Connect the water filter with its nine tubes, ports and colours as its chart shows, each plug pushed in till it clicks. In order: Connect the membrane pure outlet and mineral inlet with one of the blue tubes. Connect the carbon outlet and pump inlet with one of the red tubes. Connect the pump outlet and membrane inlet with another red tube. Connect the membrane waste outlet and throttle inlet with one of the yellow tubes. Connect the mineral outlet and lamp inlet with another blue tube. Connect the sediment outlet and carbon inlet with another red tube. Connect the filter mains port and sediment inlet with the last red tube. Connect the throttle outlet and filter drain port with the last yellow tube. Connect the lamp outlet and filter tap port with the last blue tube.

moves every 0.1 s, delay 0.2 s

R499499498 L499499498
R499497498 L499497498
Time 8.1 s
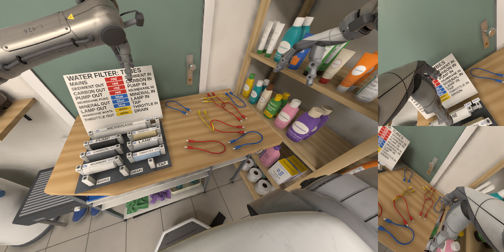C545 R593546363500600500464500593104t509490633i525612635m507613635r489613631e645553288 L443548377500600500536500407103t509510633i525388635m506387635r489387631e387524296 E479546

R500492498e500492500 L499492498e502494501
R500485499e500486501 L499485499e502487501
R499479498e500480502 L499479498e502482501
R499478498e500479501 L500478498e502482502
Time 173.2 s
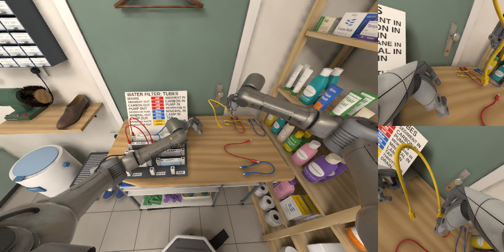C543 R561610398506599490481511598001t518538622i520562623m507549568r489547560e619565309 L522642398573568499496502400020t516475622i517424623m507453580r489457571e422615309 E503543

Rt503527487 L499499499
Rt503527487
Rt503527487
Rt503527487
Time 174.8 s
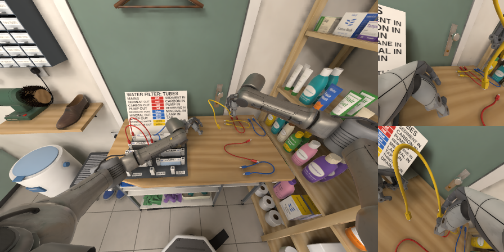C543 R562610398506599490481511598001t518538622i520562623m507549568r489547560e619565309 L522642398573568499496502400020t516475622i517424623m507453580r489457571e422615309 E503543

Rt503527487 L529483488502511487500
Rt503527487 L531480488502510488500
Rt503527487 L530481489501507491500
Rt503527487 L526483490501504494500
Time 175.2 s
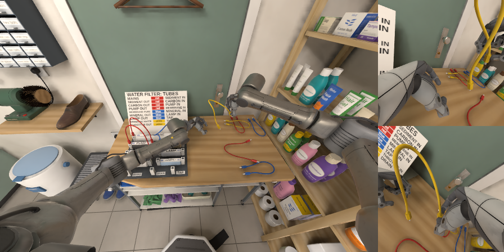C543 R562610398506599490481511598001t518538622i520562623m507549568r489547560e620565309 L531637395581558492486505401020t516475622i517424623m507453580r489457571e423613311 E503543

Rt503527487 L521485492
Rt503527487 L514489494
Rt503527487 L509492496
Rt503527487 L504495498
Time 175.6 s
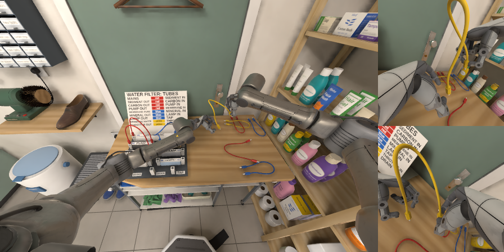C543 R561610398506599490481511598001t518538622i520562623m507549568r489547560e619565308 L542630391585551487480508402020t516475622i517424623m507453580r489457571e429613313 E503543

Rt503527487
Rt503527487
Rt503527487 L499499498
Rt503527487
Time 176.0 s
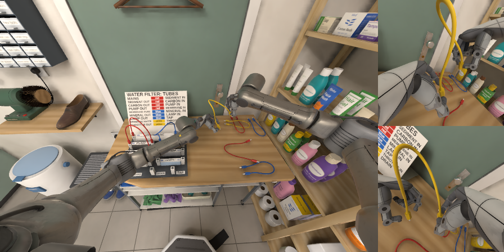C543 R562610398506599490481511598001t518538622i520562623m507549568r489547560e619565309 L545628391585551487480508402020t516475622i517424623m507453580r489457571e431613313 E503543

Rt503527487
Rt503527487 Lt500499500
Rt503527487 Lt501496500i501504500
Rt503527487 Lt501495500i501505500
Rt503527487 Lt501495500i500505500
Rt503527487 Lt501495500i500505500
Rt503527487 Lt501495500i500505500
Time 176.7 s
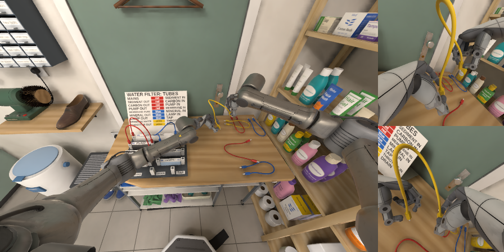C543 R562610398506599490481511598001t518538622i520562623m507549568r489547560e619565309 L545628391585551487480508402014t516471622i518428623m507453580r489457571e431613313 E503543

Rt503527487 Lt501495500i501505500
Rt503527487 Lt501495500i501505500
Rt503527487 Lt501495500i501505500
Rt503527487 Lt501495500i500505500
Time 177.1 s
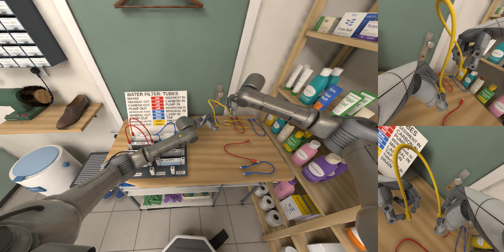C543 R562610398506599490481511598001t518538622i520562623m507549568r489547560e619565309 L545628391585551487480508402005t517465622i519434624m507453580r489457571e431613313 E503543

Rt503527487 Lt501494498i501506497m500500499
Rt503527487 Lt502484493i503516491m500500497r500499497
Rt503527487 Lt503475487i505524484m500500496r500500497
Rt503527487 Lt503474487i505524484r500500497
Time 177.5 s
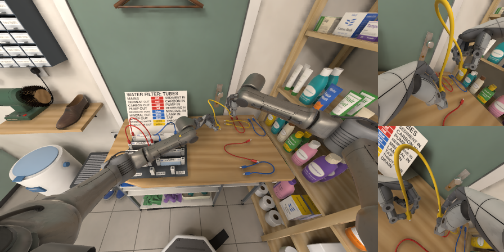C543 R562610398506599490481511598001t518538622i520562623m507549568r489547560e619565309 L545628391585551487480508402001t518462622i519436624m507453580r489457571e431613313 E503543

Rt503527487 Lt503473487i505524485m500500497r500500497
Rt503527487 Lt503473487m500500497r500500497
Rt503527487 Lt503473487m500500497r500500497
Rt503527487 Lt503473487m500500497r500499497
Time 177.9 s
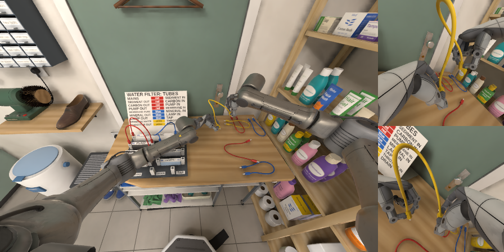C543 R561610398506599490481511598001t518538622i520562623m507549568r489547560e619565309 L545628391585551487480508402000t518461622i519437623m507453575r489456566e431613313 E503543

Rt503527487 Lt503473487m500500497r500499497
Rt503527487 Lt503473487m500500497r500499497
Rt503527487 L500498499t503473487m500500497r500499498
Rt503527487 Lt503473487m500499497r500499498
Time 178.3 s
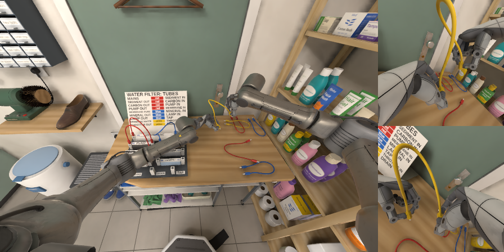C543 R562610398506599490481511598001t518538622i520562623m507549568r489547560e619565309 L545628391585551487480508402000t518461622i519437623m507453571r489455563e431613313 E503543

Rt503527487 Lt503473487r500498499
Rt503527487 Lt503473487m500499499r500499499
Rt503527487 Lt503473487
Rt503527487 Lt503473487
R496499499t503527487 L496497497t503473487
R489500499500499502500t503527487 L486489492501500502500t503473487e484493503
R479502499499498504500t503527487 L473480486501501506500t503473487e470489504
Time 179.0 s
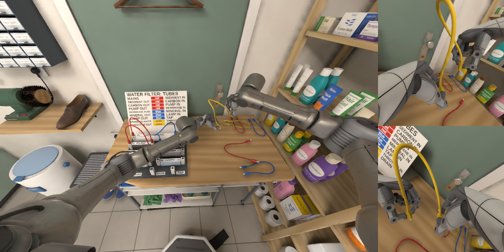C543 R562610398506599490481511598001t518538622i520562623m507549568r489547560e619565309 L545628391585551487480508402000t518461622i519437623m507452568r489453560e431613313 E503543

R466505498499498507500t503527487 L459471480501502509500t503473487e456483503
R456507498498497510500t503527487 L449468475501502510500t502473487e447477502
R451508498498497511500t503527487 L444470472501502511500t502473487
R451509499499497511500t503527487 L442477470500503512500t502473487
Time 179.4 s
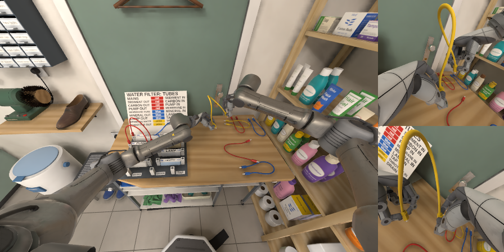C543 R553612398500599489478511597001t518538622i520562623m507549568r489547560e616567311 L535621386581557487479508402000t518461622i519437623m507452568r489453560e419610313 E503543

R451509498499497511500t503527487 L441484470500503512500t502473487
R452509498499497512500t503527487 L440490469500503512500t502473487
R452509498499497512500t503527487 L440495468500503512500t502473487
R452509498499497512500t503527487 L440498469500503512500t502473487e446462476
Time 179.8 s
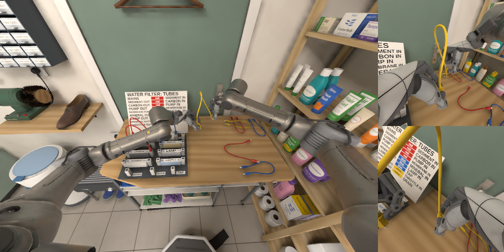C543 R532616398485598486472509595001t518538622i520562623m507549568r489547560e607574315 L511612374571570487477506403000t518461622i519437623m507452568r489453560e396600309 E503543

R452509498500497511500t503527487 L440498469500503511500t502473487
R453511498500497511500t503527487e472515506 L440499469500503511500t502473487
R454513498500497511500t503527487 L440502469500503512500t502473487
R458516499500498511500t503527487 L444510471500503511500t502473487
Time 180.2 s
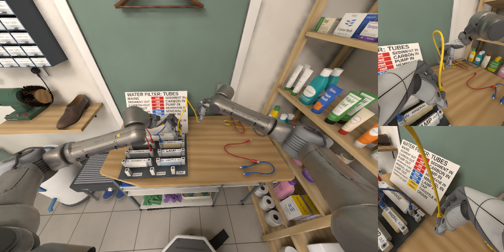C543 R511620398470594483466506594001t518538622i520562623m507549568r489547560e597581318 L485611362558580486474503404000t518461622i519437623m507452568r489453560e373586298 E503543

R468524499500499508500t503527487 L455526476500502509500t502474487
R479531499501499505500t503527487 L468541483500501506500t502474487
R491532499t503527487 L483550491499501503500t502473487
R499528499t503527487 L494550496499501502500t502473487
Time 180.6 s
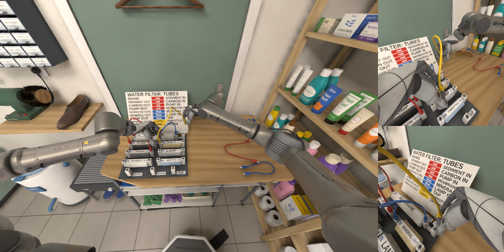C543 R493627398458589481462502592001t518538622i520562623m507549568r489547560e586588319 L462617351545588486471500404000t518461622i519437623m507452568r489453560e358573283 E503543

R502522499t503527487 L500541498t502473487
R502516499t503527487 L501530498t502473487
R501509498t503527487 L501519498t502473487
R501505498t503527487 L501511498t502474487
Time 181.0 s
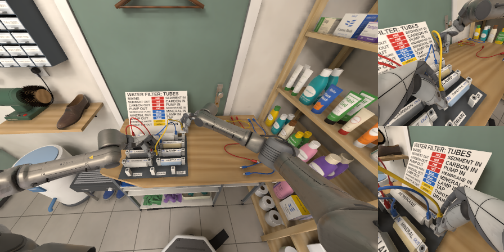C543 R490639398456588481461501592001t518538622i520562623m507549568r489547560e582594317 L457637348543589484469498405000t518461622i519437623m507452568r489453560e359582277 E503543

R501502498t503527487 Lt502474487
Rt503527487 Lt502473487
R501499499t503527487 L501499499t502473487
Rt503527487 Lt502473486
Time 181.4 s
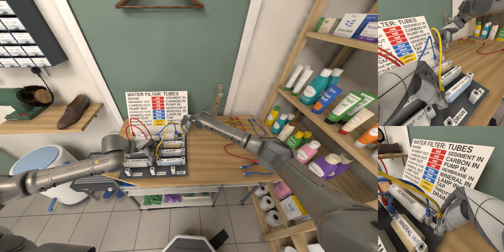C543 R490643398456588481461500592001t518538622i520562623m507549568r489547560e581596316 L457643348542589484470498405000t518461622i519437623m507452568r489453560e360586276 E503543

Rt503527487 Lt502473486
Rt503527487 Lt502473486
R502499498t503527487 L502499499t502473487
Rt503527487 Lt502473487
Rt503527487 L502499499501500500500t502473486
Rt503527487 Lt502473486
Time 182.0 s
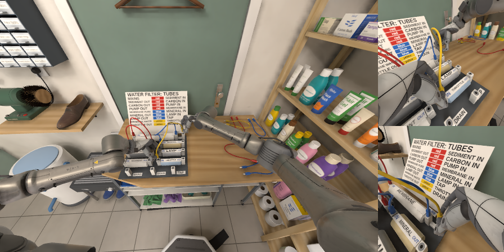C543 R491643398456588481461500592001t518538622i520562623m507549568r489547560e581596316 L457643348542589484470498405000t518461622i519437623m507452568r489453560e360586276 E503543

Rt503527487 Lt502473486
Rt503527487 Lt502473486
Rt503527487 Lt502473486
Rt503527487 Lt502473486
Rt503527487 Lt502473486
Rt503527487 Lt502473486
Rt503527487 Lt502473486
Rt503527487 Lt502473486
Rt503527487 Lt502473486
Rt503527487 Lt502473486
Rt503527487 Lt502473486
Rt503527487 Lt502473486
Rt503527487 Lt502473486
Rt503527487 Lt502473486
Rt503527487 Lt502473486
Rt503527487 Lt501473486
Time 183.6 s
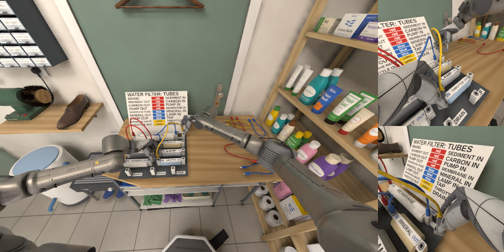C543 R491643398456588481462500592001t518538622i520562623m507549568r489547560e581596316 L458643349542589485470498405000t518461622i519437623m507452568r489453560e360587276 E503543

Rt503527487 Lt501473486
Rt503527487 Lt501473486
Rt503527487 Lt501473486
Rt503527487 Lt501473486
R502500499t503527487 L501501499t501473486
R502502499t503527487 L500503499t501473486
R502504499t503527487 L500504499t501473486
R501504498t503527487 L501504499t501473486
R501503498t503527487 L501503499t501473486
R501503499t503527487 L501503499t501473486
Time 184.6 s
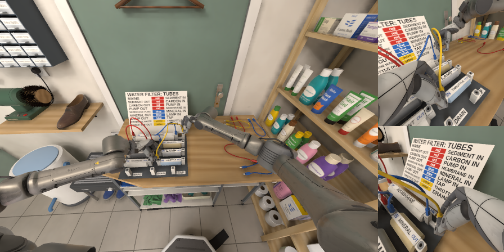C543 R491644398456588481461500592001t518538622i520562623m507549568r489547560e581596316 L457644349542589485470498405000t518461622i519437623m507452568r489453560e360587275 E503543

R501503499t503527487 L501503499t501473486
R501503499t503528486 L501503499t501473486
Rt503528486 Lt501473486
Rt503528486 L501502499t501473486
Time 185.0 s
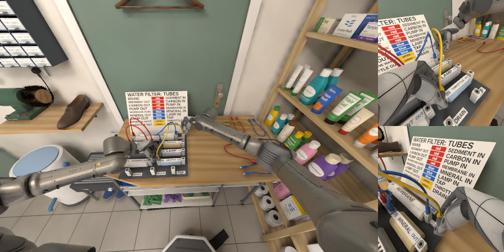C543 R491646398456588481461500592001t518538622i520562623m507549568r489547560e580597316 L457646349542589485470499405000t518461622i519437623m507452568r489453560e361589275 E503543

Rt503528486 Lt501473486
Rt503528486 Lt501473486
Rt503528486 Lt501473486
R501501499t503528487 Lt501473486
R501503499t503528487 L501504499t501473486
R501505499t503528486 L501506499t501473486
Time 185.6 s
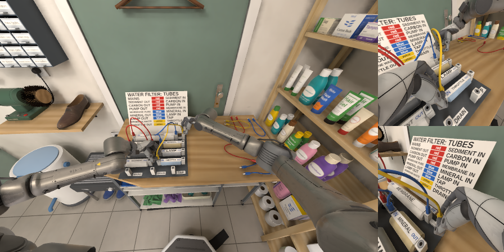C543 R491646398456588481461500592001t518538622i520562623m507549568r489547560e580597316 L457646349542589485470499405000t518461622i519437623m507452568r489453560e361589276 E503543

R501507500t503528486 L501507499t501473486
R501508500t503528486 L501508499t501473487e501502502
R502510499t503528487 L501510499t501473487
R501511499499500500500t503527487 L500511499t501474487
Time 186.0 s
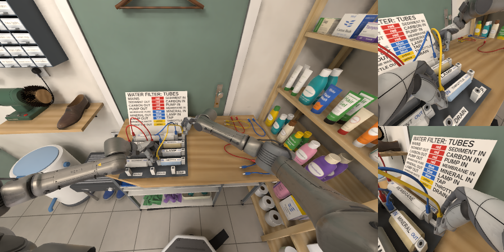C542 R491647399456588482461500592001t518538622i520562623m507549568r489547560e579598316 L457647349543589485470499405000t518461622i519437623m507452568r489453560e361589276 E503543

R501510500t503527487 Lt501473487
Rt503527487 Lt501473487i505524486
Rt503527488 Lt501473487
Rt503527488 Lt501473487
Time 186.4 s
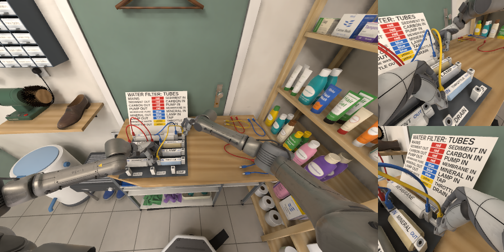C542 R491649399456588481461500592001t518538622i520562623m507549568r489547560e579598316 L457649350543589486470499405001t518461621i519437623m507452568r489453560e361590276 E503543

Rt502520492i503482490 L501505499499500500500t500481492i503518491
R501502499t501506498i501494498 L501502499t500494498i501506498
R501499499t500499500i501500500e502497501 L501499499t500501500i499500500
Ri501501500e501497501 Li498499500
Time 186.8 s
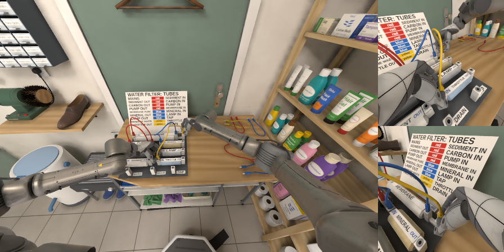C542 R491648399456588481461500592002t518537622i519561623m507549568r489547560e579598316 L457649350543589485470499405000t518461621i522437623m507452568r489453560e361590276 E503543

R501498498i500501500 Lt500501500i499499500
Rt500500499i499501500 Lt500501500i499499500
Rt500498500i500503500 Lt500503500i499497500
Rt499495500i499507500m500499504r500498503 Lt499507500i498492499m500501504r500502504
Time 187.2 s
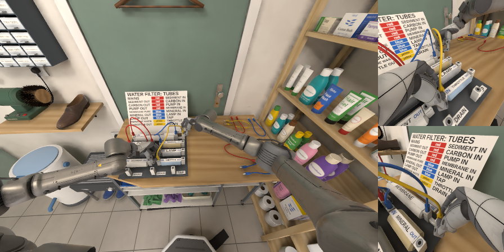C543 R491648398456588481461501592004t517535622i520563623m507549568r489547560e580597315 L457649349543589485470498405003t517463621i519435623m507452568r489453560e361589275 E503543

Rm500498507r500497507 L500498499t498510501i498489500m500501506r500503507
R504494500t500498500i499503500m500498508r500497507 L499495500i499492500m500500506r500502508
R508487501i499501500m500500507r500499506 L496490501m500500507r500501506
R516477504m500500505r500500504 L490481503m500500506r500500504
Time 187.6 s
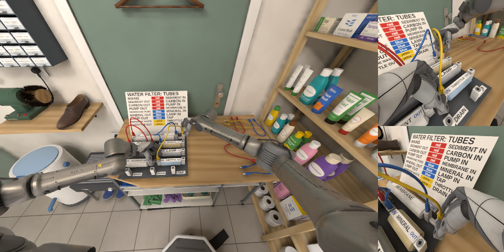C543 R491648398456588481461501592011t516531622i519570623m507547573r489544565e580597315 L457648349543589485470498405016t516471622i517425623m507453573r489456565e361589275 E503543

R527472506500501499500 L485472504
R544476506500502497500m500500502 L486461504
R557485503500504495500r500500501 L491452503m500500501r500500501
R566492502500505494500e538487491 L499444504
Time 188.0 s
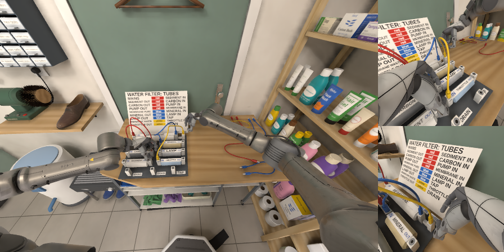C543 R500639400457588482463501593011t517531622i518570623m507546579r489544570e586593316 L452639350543589485470498405019t516474622i517424623m507453579r489456570e358581275 E503543

R568496501500505493500e537486490 L509444507500499501500
R568497501500505493500e534487488 L522453517500498501500
R568497501500505493500e531488487 L534466527499497501500
R568497502500506493500e529487487 L543480534499496502500
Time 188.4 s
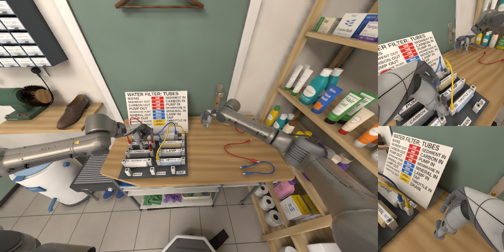C543 R527636402464592485470504595011t517531622i518570623m507547580r489544571e602588312 L453617354542590486471499404019t516474622i517424623m507453580r489456571e354566279 E503543

R569498502500506493500e528487486 L547491537500496502500
R568497501501506493500e525488487 L548496537501496502500
R568496500501506493500e523488487 L548498537501495502500
R568496500501506493500e520488488 L548499537502495503500
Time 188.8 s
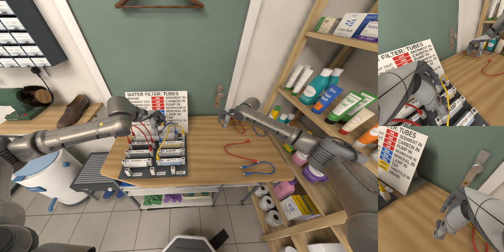C543 R556635403472595488478506597011t517531622i518570623m507547580r489544571e615583305 L470610368541590486476496403019t516474622i517424623m507453580r489456571e366571298 E503543

R567497500501506492500e517489489 L547500537502495502500
R567497501501506492500e514489491 L547501537501494502500
R566499501502506493500e512492491 L545503537501494502500
R565501500502506493500e510493492 L544506535502495502500
